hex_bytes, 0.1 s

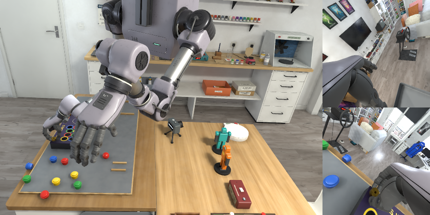R -510 770 990, 1 100 0, -99 1 -13, 18, tips 15 29 124, 22 62 125, 5 61 125, -12 43 56, -28 40 51. L -132 361 453, 0 100 0, 58 0 82, 96, tips 15 12 123, 26 -105 124, 5 -106 125, -16 -106 122, -40 -102 103. Base. Camera 1723, 3 48 87, 100 -7 0

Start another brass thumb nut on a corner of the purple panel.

806803800803800A5BF6A800800800800800800800800800800800800800800800800800800800800800000800800800800800800800800800800800800800800800800800800
